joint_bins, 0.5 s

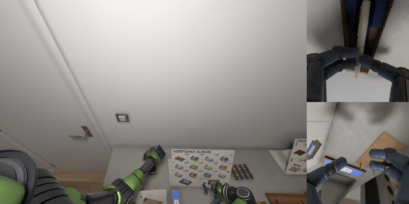R joints 37 -14 97 45 -91 99, 326 -291 108, -13 22 -97, -68 -73 -7, 36, tips 0 -27 130, 12 26 130, -12 26 131. L joints -23 12 59 -33 -86 -34, 516 118 42, 30 -2 -95, -33 94 -13, 2, tips 0 10 128, 12 -9 130, -12 -9 130. Torso joints 831. Base. Camera 114 16 1043, 72 15 -67, 20 -98 0

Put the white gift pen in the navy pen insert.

128 128 128 128 128 128 73 128 128 128 128 128 128 128 128 128 128 130 121 128 132 130 0 128 128 128 128 128 128 128 128 128 128 128 128 128
